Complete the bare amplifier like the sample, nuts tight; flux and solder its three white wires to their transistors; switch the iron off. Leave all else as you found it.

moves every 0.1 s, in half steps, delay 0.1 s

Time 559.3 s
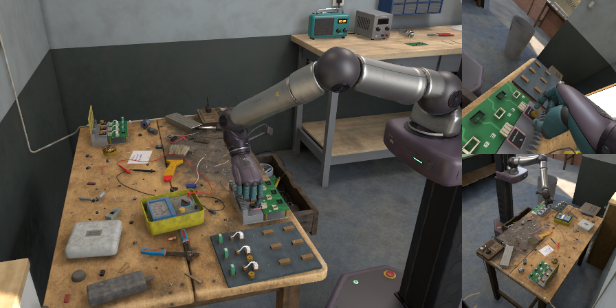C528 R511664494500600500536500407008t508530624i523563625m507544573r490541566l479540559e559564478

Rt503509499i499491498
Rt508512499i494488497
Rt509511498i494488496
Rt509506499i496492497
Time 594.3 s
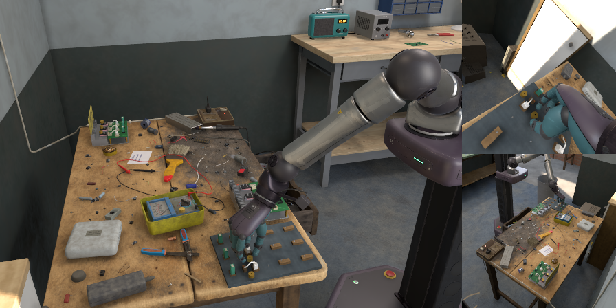C528 R507672445500600500418500442012t515528624i516566625m506544575r490540566l479539559e587558444

hold
R502500501
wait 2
Rt500504500i500497500
hold
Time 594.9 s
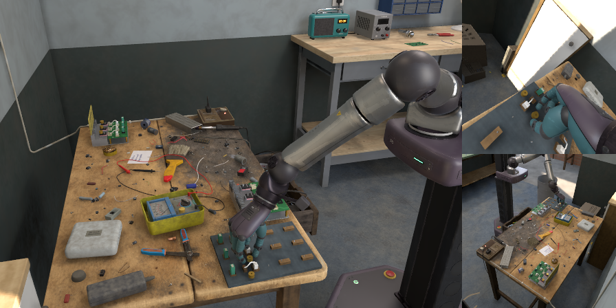C528 R507673445500600500418500442012t515528624i516565625m506544575r490540566l479539559e587559444

Ri500497500
Rt500503500i500496500
hold
Rt499503500i500496500
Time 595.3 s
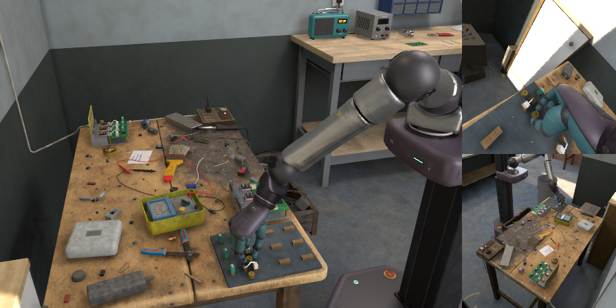C528 R507673445500600500418500442005t516533624i516561625m506544575r490540566l479539559e587559444

Rt499503500i500496500
Rt500501500i500499500
Rt501505498i501495498m500500498r500500499l500500499
Rt502509497i502491497m500500497r500500497l500500497
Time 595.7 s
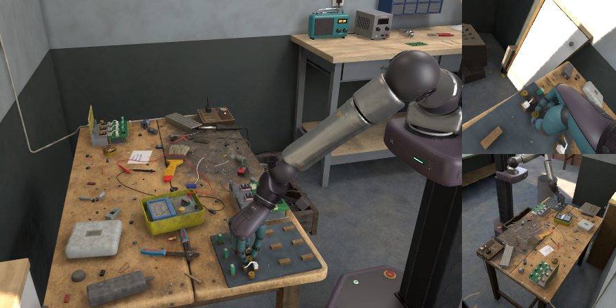C528 R507673445500600500418500442003t515533624i516559625m506544574r490540566l479539559e587559444

Rt502510497i502490497m500500497l501500497
Rt501510497i501490497m500500497r500500497
Rm500500497r500500497l501501498
Rt501511497m500500497l500500498
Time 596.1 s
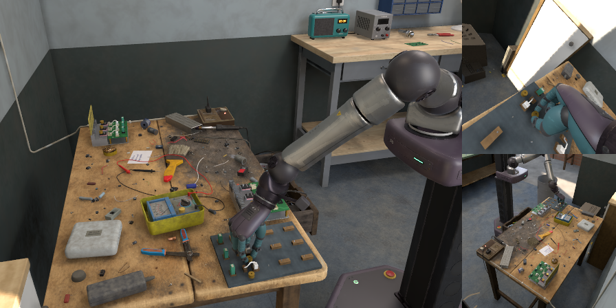C528 R507673445500600500418500442002t515534624i516558625m506544570r490540562l479539556e587559444

Rm500500497r500500497l500500498
Rm500500497l500500498
Rt502510497m500500497r500501497l500501498
R502496501
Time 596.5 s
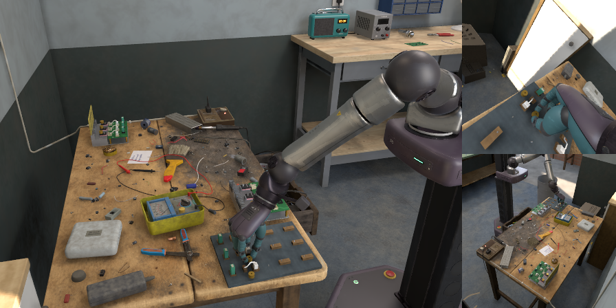C528 R507673445500600500418500442002t515534624i516558625m507544566r491540559l479540553e587559444

R502494501m500500497l500501498
R500482503r499501499
R500466503e512480502
R501448508500496500500
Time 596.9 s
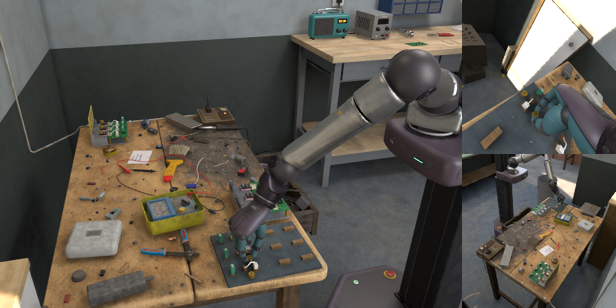C528 R507672445500600500418500442002t516534624i516558625m507544564r490541557l479541551e587558444

R502432520500490500500t501510497m500501499r500501499l500501499
R503424542500476500500
R503420568500460500500
R503430595500442500500
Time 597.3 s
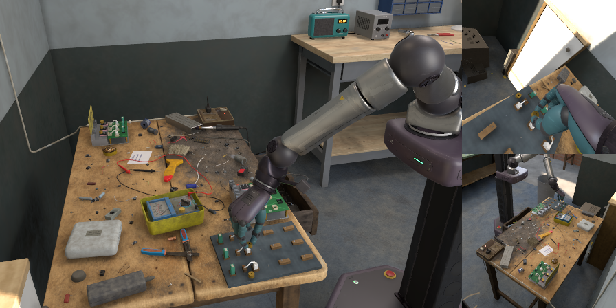C528 R507660450500600500424500435003t516534624i516558625m507545563r490542556l478542551e588550448

R505446620500428500500
R505464639500416500500e417504585
R506478650498410499500e407524591
R507490656498406499500
